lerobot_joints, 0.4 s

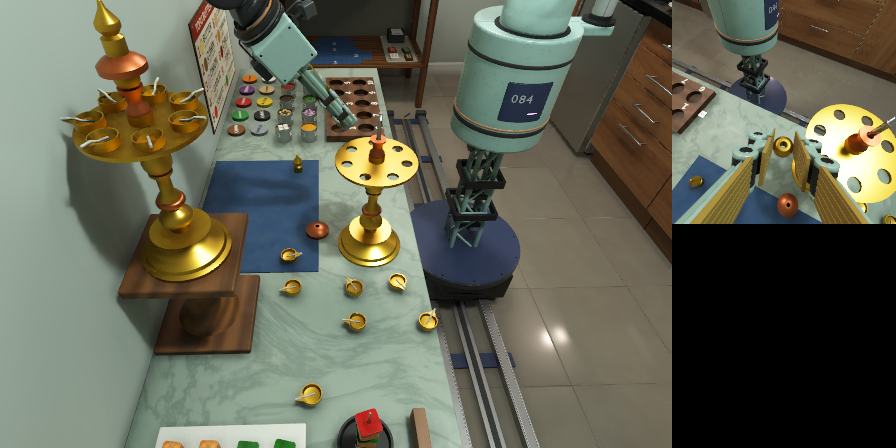R joints 57 49 91 8 76 9, 425 -530 286, -20 57 -80, 94 33 0, 28. Torso joints 274. Camera 1197 -564 726, -71 2 -70, 3 100 1
{"j1.pos": 57.3, "j2.pos": 49.4, "j3.pos": 91.0, "j4.pos": 8.2, "j5.pos": 75.9, "j6.pos": 9.0, "grip.pos": 16, "t1.pos": 274.2}

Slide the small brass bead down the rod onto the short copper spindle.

{"j1.pos": 54.5, "j2.pos": 45.4, "j3.pos": 88.5, "j4.pos": 12.7, "j5.pos": 82.3, "j6.pos": 14.8, "grip.pos": 0, "t1.pos": 274.2}
